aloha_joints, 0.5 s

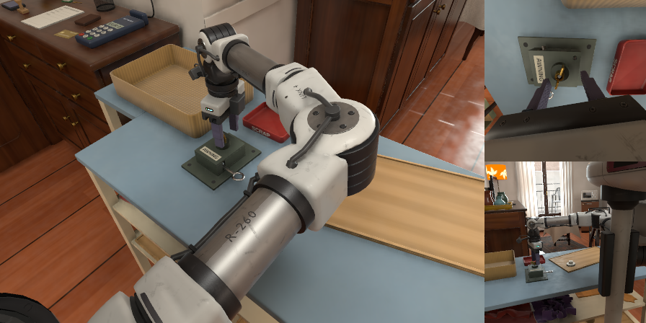R joints 5 98 -95 81 -81 85 -31, 720 348 80, 0 1 -100, 96 30 0, 58. Torso joints 576. Base. Camera 340 -130 576, 48 54 -70, 72 -70 -5
[0.083, 1.711, -1.664, 1.420, -1.414, 1.487, -0.546, 0.53, 0.576, 0.000, 0.000, 0.000]

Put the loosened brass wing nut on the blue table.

[0.069, 1.712, -1.664, 1.430, -1.407, 1.494, -0.529, 0.16, 0.576, 0.000, 0.000, 0.000]
